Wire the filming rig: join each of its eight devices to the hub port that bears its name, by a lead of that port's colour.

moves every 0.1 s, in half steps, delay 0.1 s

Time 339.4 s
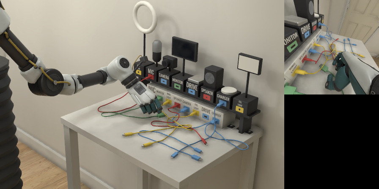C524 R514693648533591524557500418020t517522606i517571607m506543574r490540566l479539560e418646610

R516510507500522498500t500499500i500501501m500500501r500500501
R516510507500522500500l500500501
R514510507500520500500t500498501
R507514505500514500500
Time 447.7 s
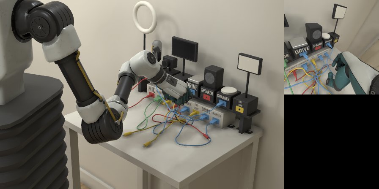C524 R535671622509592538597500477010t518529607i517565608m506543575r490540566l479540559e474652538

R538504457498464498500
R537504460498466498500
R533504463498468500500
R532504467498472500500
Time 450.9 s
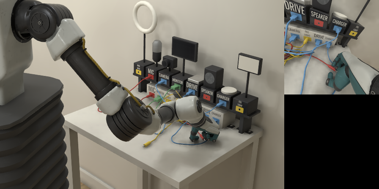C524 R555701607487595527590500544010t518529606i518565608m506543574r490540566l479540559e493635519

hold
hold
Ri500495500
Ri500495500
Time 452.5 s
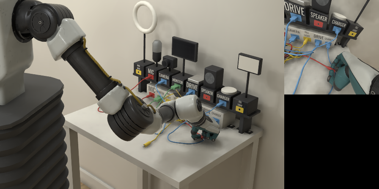C524 R555700606487595528590500543000t518537605i519555607m506543569r490540561l479540555e493634518

R481482488500518500500t501505498i501494497m500500497r500501497l500501498
R479484486500520500500m500500497l500501498
R474490485500522500500l500501498
R471494486500524498500m500501498r500501499
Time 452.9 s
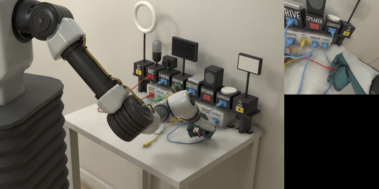C524 R552696603490595529595500532000t517536606i520555608m506543565r490541558l479541552e493631513

R469498486500524500500
R469498486500524500500
R469498488500524500500t501505497m500501499r499501499
R469498488500524500500
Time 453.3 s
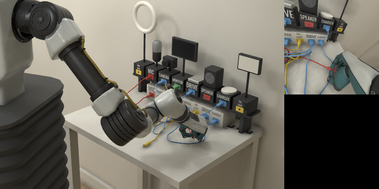C524 R546696600496595530599499514000t518536606i519555608m506544563r490541557l478541551e489634510

R469498486498524500500
R469500486498526500500
R469500488500526500500
R469498488500524500500
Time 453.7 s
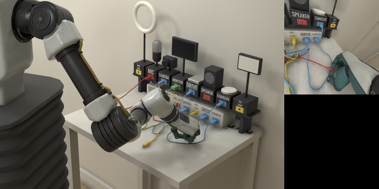C524 R540696597502595530600499496000t517536606i519555608m506545562r490542556l478541551e482638509

R469498488500524500500
R469500488500524500500
R469498488500524500500t500506498r500501500
R469498488500524500500
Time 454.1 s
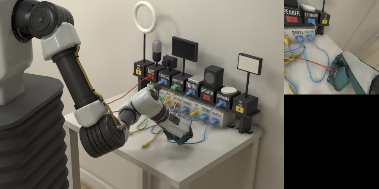C524 R533696594508595530597499477000t517536606i519555608m506545562r490542556l478541551e474644511

R471498488500524500500
R473502489500520500500
R478510492498512500500
R484518493498506500500
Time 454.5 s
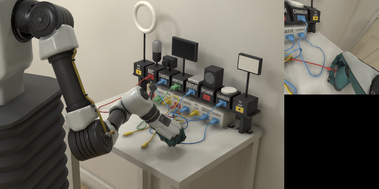C524 R528696591513595529592499461000t517536606i519555608m506545562r490543556l478541551e466649513

R489522494
R491518496
R494510499
hold
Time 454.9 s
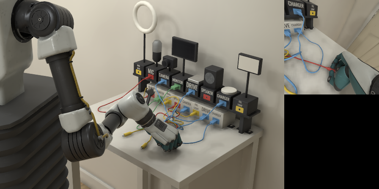C524 R525701589513595527591499459000t517536606i519555608m506545562r490543556l478541551e462650514

hold
R500498500t500504498i500496497
R500496498t500501499i500499499
Rt500499500i500501500
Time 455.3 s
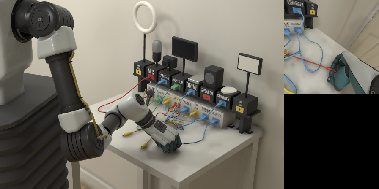C524 R525701589513595527591499459000t516536606i519555608m506545562r490543556l478541551e461650514

R498494502t500496500i500503500
R498478502t501495500i500506500m500500501
R497460505500496500500t501491501i499511500m500499505r500498504l501498503
R497460513500486500500t501495501i499508500m500499506r500499503l500498505
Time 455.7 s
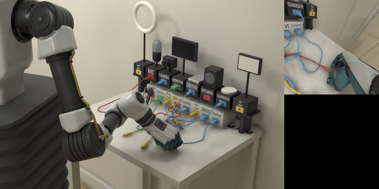C524 R525698589513595527591499459006t517531606i519560608m506545563r490543556l478541551e462650513

R496472521500476500500t500498500m500500506r500498507l500499504
R498480529500468500500t500501500m500500506l500500502
R497484533500462500500m500500505r500499505l501500502
R497484535500460500500m500499504r500500502
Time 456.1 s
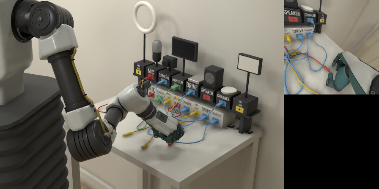C524 R524693594507595529597499477012t517528606i518566608m506544571r490540563l478540556e466647510

R497484533500462500500r500500502l500500502
R497484533500462500500m500500502l500500502
R497484533500462500500m500500501
R497482535500462500500
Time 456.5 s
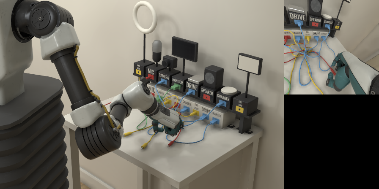C524 R524690600499595530600499506012t517528607i518566608m506543574r490540566l478539558e473643508

R495482536500460500500l501500501
R495484536500460500500
R497484533500462500500
R497484533500464500500
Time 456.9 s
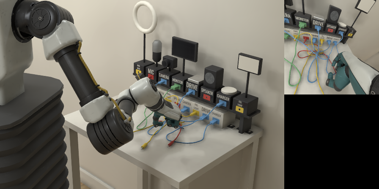C524 R523687608490595528594500534012t517528607i518566608m506543574r490540566l479539559e480638507

R497484533500462502500
R498486531500462502500
R499488525500462500500
R497492517500462500500
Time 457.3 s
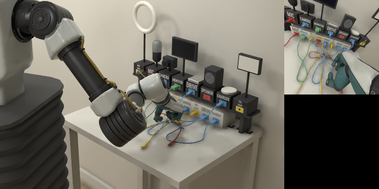C524 R522685614482595524581500559012t517528607i518566608m506543574r490540566l479539559e489633509

R500494508500462500500
R500496502502462502500
R501498496502462502500
R502500491500462500500
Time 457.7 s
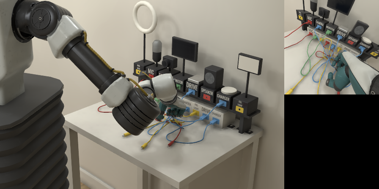C524 R522684615475595519561500579012t517528607i518566608m506543574r490540566l479539559e497625509

R502500491500462500500
R501500494500462502500
R500500492498462502500
R500500492498462500500
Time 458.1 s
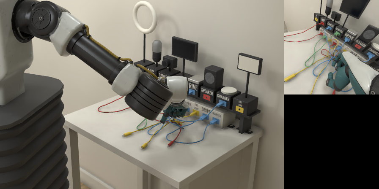C524 R523685612471595511537500593012t517528607i518566608m506543574r490540566l479539559e505614510

R500500492500462500500
R500500492500462502500
R500500490500462502500
R500502490500462502500
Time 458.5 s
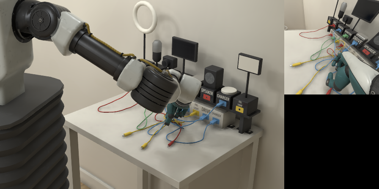C524 R523685610468595503510501600012t517528607i518566608m506543574r490540566l479539559e508612515

R500504488500462502500
R499504486498464502500
R501504485498466502500
R503506485498466502500
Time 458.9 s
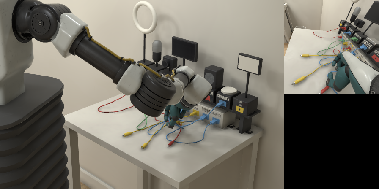C524 R524687607467594494483501598012t517528607i518566608m506543574r490540566l479539559e508617520

R501506484498466502500
R501506484498466502500
R501506484498468502500
R501506484498468502500
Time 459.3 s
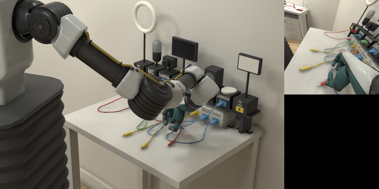C524 R525689603468593485459500591012t517528607i518566608m506543574r490540566l479539559e506623527

R503506483498466502500
R503504483496466503500
R501504484496468503500
R501506484498468500500
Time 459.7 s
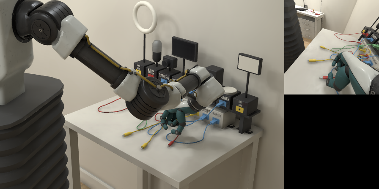C524 R526690599470593476438500578012t517528607i518566608m506543574r490540566l479539559e504628536

R501506484498466500500
R501504484496468503500
R499504484496470503500
R499504486498474500500
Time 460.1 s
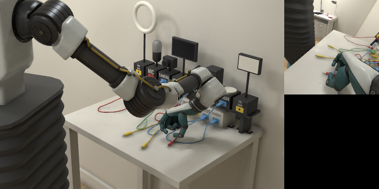C524 R526692595475592468421500562012t517528607i518566608m506543574r490540566l479539559e502631545

R500502490498480500500
R499498494
hold
R498496498500500498500
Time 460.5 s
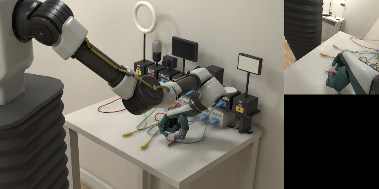C524 R527693593479591465415500552012t517528607i518566608m506543574r490540566l479539559e501632551

hold
hold
R499506506505498497500i499499500
R500518510511496494500t500504499i500496499m500500499r500500499
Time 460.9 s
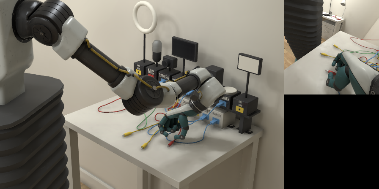C524 R527693593480591465414501552012t517528607i518566608m506543574r490540566l479539559e501632550

R500524510511496494500t500501500i500499500m501500500r500500501
R499526506509498494500t501505498i501496498m500500499r500500499l500500499
R499524504t500499500i500501500m500500501r500500501l500500501
R496522501
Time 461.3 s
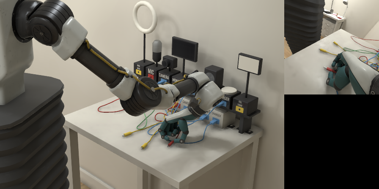C524 R528699595484594471413501550007t517531606i518563607m506543574r490540566l479539559e499633552

Rl500500501
R498500500
R498500498
Rt500498501
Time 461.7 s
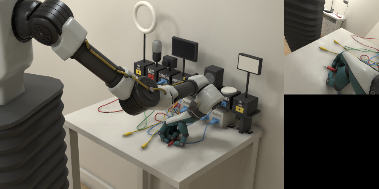C524 R528701596484595472413501550009t518530606i518564607m506543574r490540567l479539560e499634554

Rt500503501i500496501
hold
hold
Rt499503500i500495500
hold
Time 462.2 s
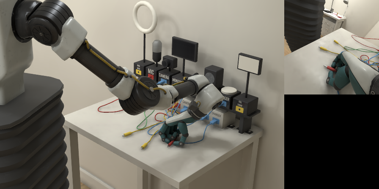C524 R528701596484595472413501550005t518533606i518561608m506543574r490540567l479539560e499634554

Rt499502500i500495500
Rt500497500i501496500
Ri501496500
Rt500501499i500499499r500500499
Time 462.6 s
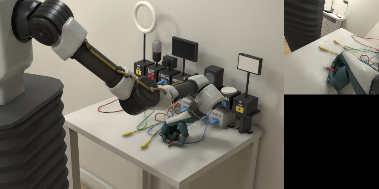C524 R528701596484595472413500550001t518533606i519556607m506543574r490540567l479539560e499634554

Rt500507498i501495497m500500497r500500497l500500498
Rt501513495i502491494l501500497
Rt501512495i502490494m500500497r500500497
Rt501513494i501488494m500500497r500500497l501501497
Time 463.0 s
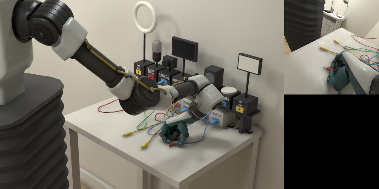C524 R528702596484595472413501550000t518535605i522555606m506543572r490540564l479539558e499634554

R496488499500502500500m500500497r500500497
R496476499500504500500m500500497r500500497l500500498
R498472498500510500500t502511494i501491494m500500497r500500497l500500498
R498472498500516502500t502506497i501494497m500500497l500500498
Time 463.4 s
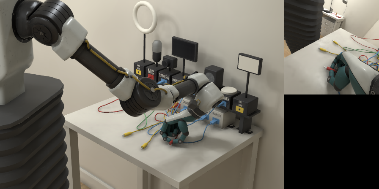C524 R528699596484595472414501552000t517536606i519554607m506543568r490540561l479540555e499634551

R496474499498518502500t502505498i501496498m500500497r500501497l500501498
R498474500498520500500t501505498m500500497l500501498
R501474504498524500500i500495497r500501498l500501498
R506472509500528502500m500501498r500501498
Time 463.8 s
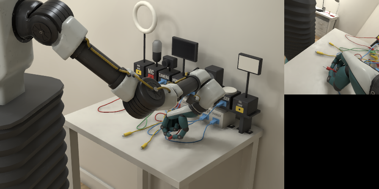C524 R528694596479594474422501563000t518535606i520555608m506544565r490541558l478541552e502631544

R512472518500532502500
R517472525498534500500
R518474529498534500500m500501499r499502499
R519474531500534502500
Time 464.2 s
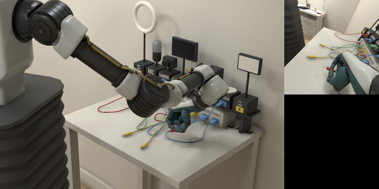C524 R531689600473594478439501580000t518535606i519554608m506544563r490542556l478541551e505628540

R517474531500536502500
R518474529500536500500
R518474527500536502500
R518474527500534502500
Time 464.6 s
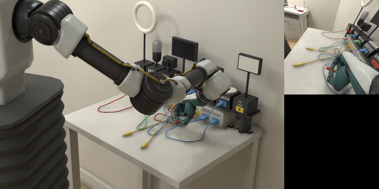C524 R535684607467593486462500593000t518535606i519554608m506545562r490543556l478541551e507625538

R518474529500534502500
R516474527500536500500
R513478524500536500500
R512482520500534502500
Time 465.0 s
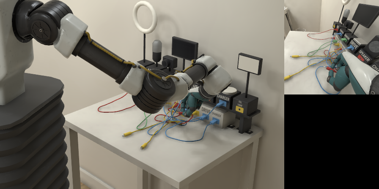C524 R539679613463593495487500599000t518535606i519555608m506545562r490543556l478541551e508622535

R509486514500534502500
R506488511500536502500
R504494507500536502500
R503496505500536500500
